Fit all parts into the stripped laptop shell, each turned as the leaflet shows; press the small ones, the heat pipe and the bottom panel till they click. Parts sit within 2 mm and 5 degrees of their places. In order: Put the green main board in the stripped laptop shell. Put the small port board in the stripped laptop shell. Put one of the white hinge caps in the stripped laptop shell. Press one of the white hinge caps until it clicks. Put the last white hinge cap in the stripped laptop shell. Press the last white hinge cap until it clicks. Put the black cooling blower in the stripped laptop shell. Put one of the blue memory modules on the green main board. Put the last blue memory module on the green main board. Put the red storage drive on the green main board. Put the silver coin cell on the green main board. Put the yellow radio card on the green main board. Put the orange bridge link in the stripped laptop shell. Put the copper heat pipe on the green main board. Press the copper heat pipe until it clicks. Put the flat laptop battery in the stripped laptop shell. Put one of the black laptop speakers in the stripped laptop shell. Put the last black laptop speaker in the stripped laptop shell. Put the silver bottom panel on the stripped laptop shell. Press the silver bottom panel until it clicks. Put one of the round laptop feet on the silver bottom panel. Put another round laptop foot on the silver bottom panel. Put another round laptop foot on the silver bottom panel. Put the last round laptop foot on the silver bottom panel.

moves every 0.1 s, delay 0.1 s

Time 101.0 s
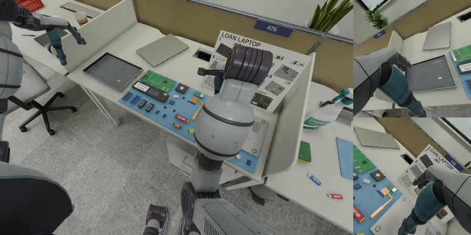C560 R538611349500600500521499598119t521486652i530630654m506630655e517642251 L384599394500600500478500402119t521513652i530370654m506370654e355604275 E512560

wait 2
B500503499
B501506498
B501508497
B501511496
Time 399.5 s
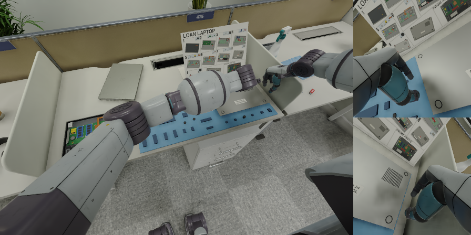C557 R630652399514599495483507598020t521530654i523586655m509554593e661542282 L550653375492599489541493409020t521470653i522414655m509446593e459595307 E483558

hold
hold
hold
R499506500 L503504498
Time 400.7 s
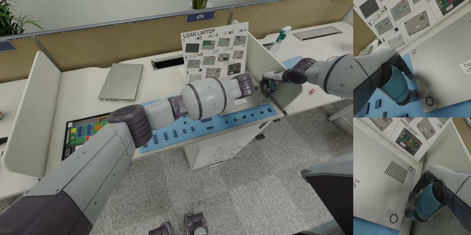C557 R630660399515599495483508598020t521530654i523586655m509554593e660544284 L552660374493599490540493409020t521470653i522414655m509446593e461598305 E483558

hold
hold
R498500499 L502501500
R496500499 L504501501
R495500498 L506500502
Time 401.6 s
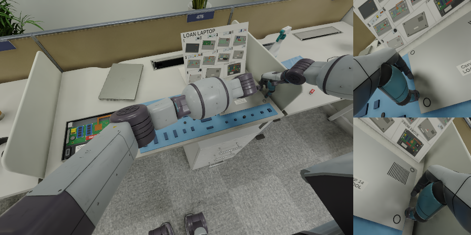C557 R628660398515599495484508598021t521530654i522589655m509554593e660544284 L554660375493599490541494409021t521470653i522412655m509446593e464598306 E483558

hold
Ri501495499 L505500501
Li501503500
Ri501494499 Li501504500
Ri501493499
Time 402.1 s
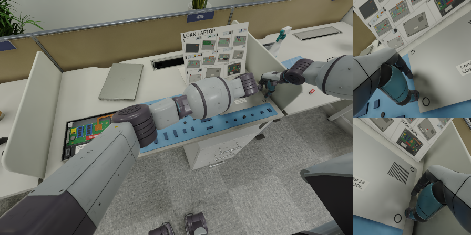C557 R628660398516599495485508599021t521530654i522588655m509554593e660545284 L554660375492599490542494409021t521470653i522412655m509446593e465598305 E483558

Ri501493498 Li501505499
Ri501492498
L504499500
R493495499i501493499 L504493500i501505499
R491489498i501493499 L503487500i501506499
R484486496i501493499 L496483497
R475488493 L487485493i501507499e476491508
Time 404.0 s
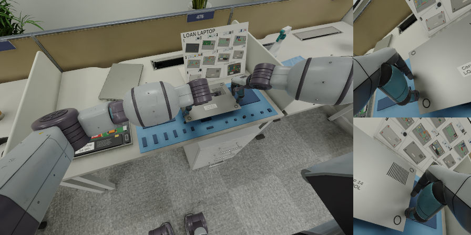C557 R574652381516599495485507599020t521530654i522586655m509554593e654551294 L500652358492599490542494409020t521470653i522415655m509446593e404596297 E483558

R443499481 L454497484e453495476
R443499481 L455497484500503499500e454493475
R443499481 L455497485e455492473
R443499481i501494499 L455498485e456490471
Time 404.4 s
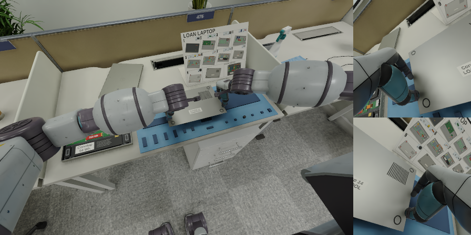C557 R553652374516599495485507599020t521530654i522586655m509554593e647559303 L479652351492599490541494409020t521470653i522414655m509446593e385593287 E483558

R443499481 L455498485e457489469
R443499481499498502500 L454497484e458488467
R444499481 L455497484e459487465
R444498481 L455497484i501506499e461485464
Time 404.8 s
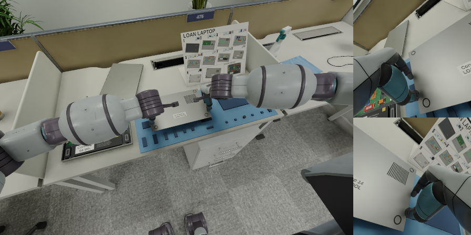C557 R532652367515599495485508599020t521530654i522586655m509554593e635568314 L458652344492599489541494409020t521470653i522414655m509446593e367588273 E483558

R444499481 L455498484e464490458
R444499480 L454498484
R444498481e456520525 L454497485
R444499481i501494498e454519524 L454497485
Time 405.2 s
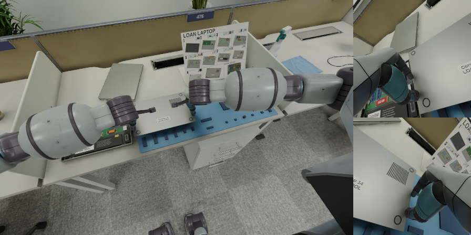C557 R511652360515599494485508599020t521530654i522586655m509554593e619577324 L437651337492599489541493409020t521470653i522414655m509446593e353583255 E483558

R444499481e452519522 L455498484
R444498481e450520519 L455498484
R444498481e449519517 L455498484
R444498480e448518515 L455497484
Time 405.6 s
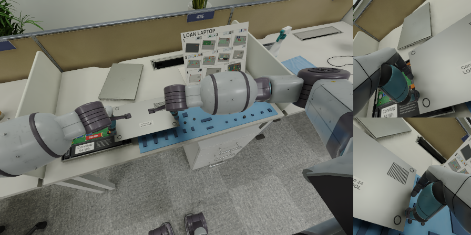C557 R490652354516599494485508599020t521530654i522586654m509554593e599585332 L417651331492599489541493409020t521470653i522413655m509446593e342574237 E483558

R445498480i501494499e447516513 L455498484
R445498481e446515511 L455498485
R445498481500498501500e446514508 L454498485
R446499481e446513505 L454498484
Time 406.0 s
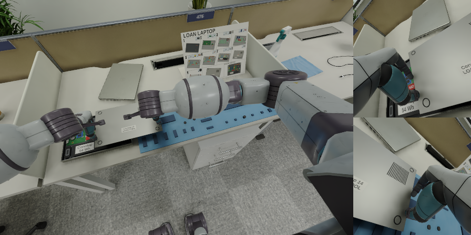C557 R469651347516599494485508599020t521530654i522586654m509554593e577591337 L396651324492599489541493409020t521470653i522414655m509446593e335564219 E483558

R447500481e448511503 L455498484i502507498
R450501482e450510501 L457500485
R454502484i501495500e455508499 L461501487501502499500
R459503486e461507498 L466502489i501505499
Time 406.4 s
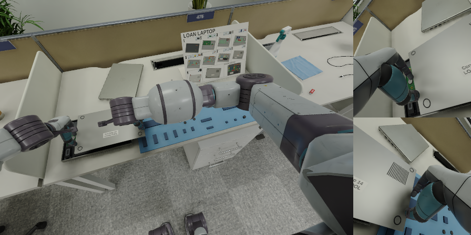C557 R449652340516599494485508599020t521530654i522586654m509554593e557595338 L375651318492599489541493409019t521470653i523416654m509446593e332556205 E483558

R467505488e468506497 L473504490i501504499
R473507490e476506496 L479507492i501503500
R482508493e485505496 L487508496
R489509495i501496499 L494509498i501503500
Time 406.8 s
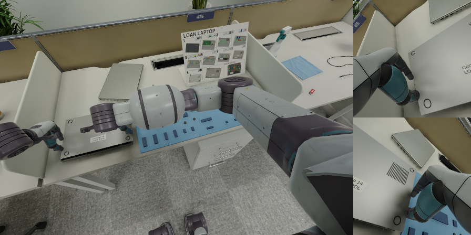C557 R437655336516599494485508599019t521530654i522585655m509554593e546598336 L363654314492599489540493409019t521470653i523415654m509446593e332552198 E483558

R495506497499499501500 L499507499i501503499
Ri501497499
R498499499 Li501502500
Ri501498499
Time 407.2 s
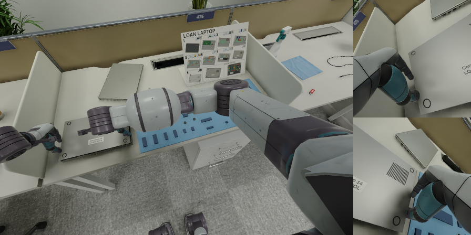C557 R436657335516599494485509598019t521530654i523584655m509554593e545599335 L362656313493599489540493409019t521470653i523415654m509446593e332553198 E483558

Ri501499500 L503500501i501502500
R498500500501499500500 L503502502501501499500
R499500502502499500500i501499500 L504504503502501498500i501502500
R499500501502499499500 L503506503502501498500
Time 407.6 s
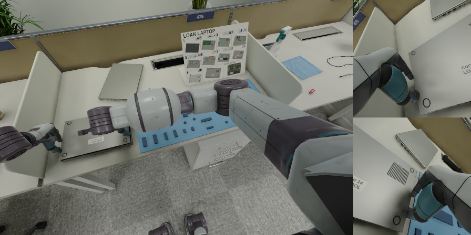C557 R436657336516599495485508599020t521530654i522586655m509554593e545599335 L362657313493599490540494409020t521470653i522414655m509446593e332553198 E483558

R499501500 L503506502502501498500
R498502499501499500500i501499500 L502504501
R498502499 L502502501
L503501501i501502499
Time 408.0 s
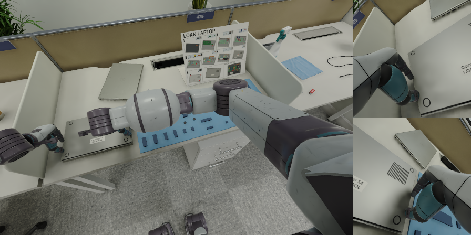C557 R436658336517598497485506599020t521530654i522586655m509554593e545599335 L362659314495600492540495408020t521470653i522414655m509446593e332554198 E483558

hold
hold
hold
R500499500 L501500500i501501500
R502499500i501499499 L499500500
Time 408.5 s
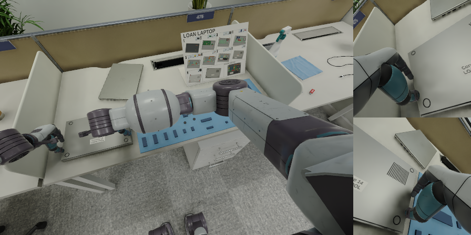C557 R436658336517599497485506599020t521530654i523586655m509554593e545599335 L362659314495600492540495408020t521470653i523414654m509446593e332554198 E483558

R503499501 L498500499
R503500501 L497500499
Ri499502501
Li499500500
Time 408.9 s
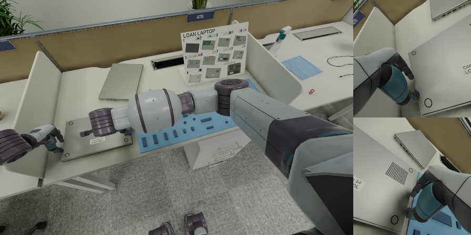C557 R437658337516599497484506599019t521530654i523585654m509554593e546599336 L361659314495600492539495408019t521470653i523415654m509446593e332553198 E483558

Li499499500
hold
R500499500 L500498500
R498495500 L500492500i499499501
R494490499 L500484500
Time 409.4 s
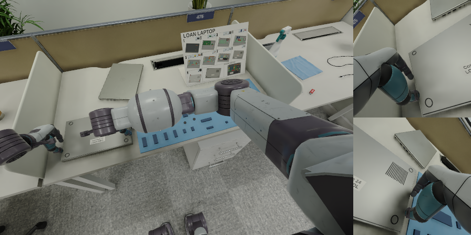C557 R437657337517599497484506599020t521530654i523587655m509554593e546599336 L361658314495600492539495408020t521470653i522414655m509446593e332553197 E483558

R484490496499498502500e488496502 L500475500
R474494493498497503500e482498500 L500467500
R468497492498497504500e478500497 L500460500i500500499
R466498492498497505500e477502496 L499455500
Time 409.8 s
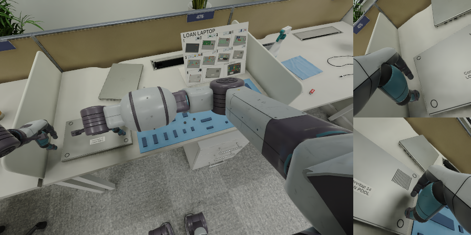C557 R427654334513599495481507598020t521530654i523587655m509554593e539598336 L361645314495600493539495408020t521470653i522414655m509446593e331548193 E483558

R466498492498497505500e478502495 L500452500
R467499493498497505500e478503495 L501452499
R466499493498497505500e478502494 L500451500
R467502493498497504500e479503493 L500453499
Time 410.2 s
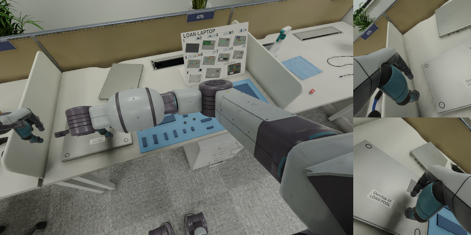C557 R413654331507599492476509597020t521530654i523587655m509554593e529598333 L361624314495600493539495408020t521470653i522414654m509446593e331542188 E483558

R472503494498497504500e483502494 L500455500
R480506495498498503500 L500463500
R490506497499499502500 L500478501
hold
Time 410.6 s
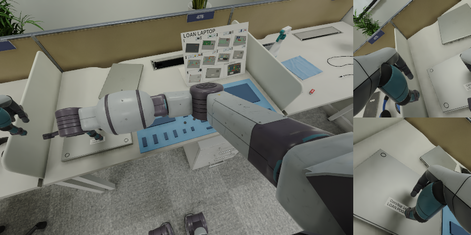C557 R403655329504599490472511596020t521530654i523587655m509554593e523599331 L361609314495600493539495408020t521470653i522414654m509446593e331538186 E483558

hold
hold
hold
R501501501
R501503501500500501500
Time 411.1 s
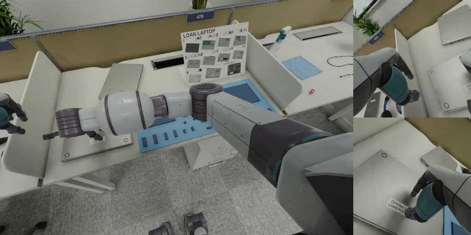C557 R404655329503599490472511596020t521530654i523587655m509554593e524600331 L361609314495600492539495408020t521470653i522414654m509446593e331539186 E483558

R500504501 L500500500
R500504500
R500503500
R500503500
